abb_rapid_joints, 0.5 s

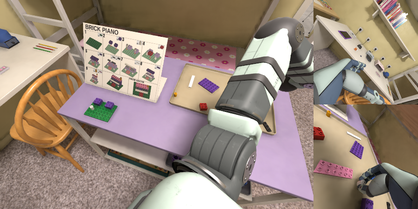R joints 153 61 -108 89 -74 1 -39, 107 -671 52, 0 1 -100, 87 -50 0, 8, tips 12 28 104, 21 48 106, 5 49 105, -8 35 48. L joints 150 38 -21 141 -67 50 17, 500 259 257, 78 -62 9, -61 -73 31, 81, tips 13 10 103, 18 -89 104, 3 -89 105, -11 -90 102. Torso joints 625. Base. Head -47 53. Camera 102 -56 589, 41 -44 -80, -74 -68 0
T_ROB_R: MoveAbsJ [153.0,61.1,-108.2,89.1,-74.3,1.4,-39.5], vmax, fine, tool0;
T_ROB_R: g_MoveTo 8.2;
T_ROB_R: Set_thumb [12.0,27.7,104.3];
T_ROB_R: Set_index [20.5,47.7,106.0];
T_ROB_R: Set_middle [5.0,49.4,104.9];
T_ROB_R: Set_ring [-8.3,34.5,48.2];
T_ROB_L: MoveAbsJ [149.6,38.4,-20.6,141.3,-67.0,49.7,17.3], vmax, fine, tool0;
T_ROB_L: g_MoveTo 80.6;
T_ROB_L: Set_thumb [12.6,10.3,103.3];
T_ROB_L: Set_index [17.8,-89.0,104.3];
T_ROB_L: Set_middle [3.3,-89.5,105.3];
T_ROB_L: Set_ring [-10.6,-90.1,102.1];
Set_torso [624.5];
Set_base [0.0,0.0,0.0];
Set_head [-47.4,53.2];

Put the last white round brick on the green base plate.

T_ROB_R: MoveAbsJ [148.2,44.1,-99.7,112.4,-71.8,0.7,-49.5], vmax, fine, tool0;
T_ROB_R: g_MoveTo 0.0;
T_ROB_R: Set_thumb [13.2,38.4,101.2];
T_ROB_R: Set_index [18.8,40.8,103.8];
T_ROB_R: Set_middle [4.9,44.8,103.1];
T_ROB_R: Set_ring [-8.3,35.7,46.9];
T_ROB_L: MoveAbsJ [149.6,38.3,-20.6,141.3,-66.9,49.7,17.3], vmax, fine, tool0;
Set_base [0.0,-0.1,0.0];
Set_head [-47.3,53.2];
